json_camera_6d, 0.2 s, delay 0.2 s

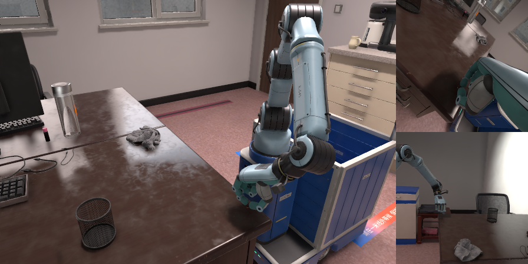R 147 213 780, -4 87 49, -72 -36 59, 0, tips 21 43 128, 22 66 129, 8 52 80, -12 49 71, -26 48 64. Camera 558, 0 -89 -45
{"arm": {"position": [0.147, 0.213, 0.780], "rotation": [-0.688, 0.329, -0.647, -0.725, -0.362, 0.586], "gripper": 0.000, "thumb": [0.021, 0.043, 0.128], "index": [0.022, 0.066, 0.129], "middle": [0.008, 0.052, 0.080], "ring": [-0.012, 0.049, 0.071], "little": [-0.026, 0.048, 0.064]}}

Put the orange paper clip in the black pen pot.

{"arm": {"position": [0.129, 0.174, 0.756], "rotation": [-0.688, 0.329, -0.647, -0.725, -0.362, 0.586], "gripper": 0.000, "thumb": [0.021, 0.046, 0.127], "index": [0.023, 0.064, 0.129], "middle": [0.008, 0.052, 0.080], "ring": [-0.012, 0.049, 0.072], "little": [-0.025, 0.048, 0.065]}}
